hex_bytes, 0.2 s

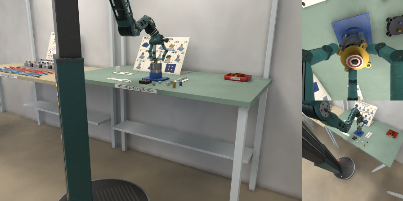R 37 180 1679, 3 100 0, -97 3 -24, 60, tips 0 -39 152, 32 19 152, -33 19 152. Base. Camera 1166, 0 26 96, 100 0 0

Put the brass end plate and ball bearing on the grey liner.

80080182F800800800B2B800800800800800800800800800800800800
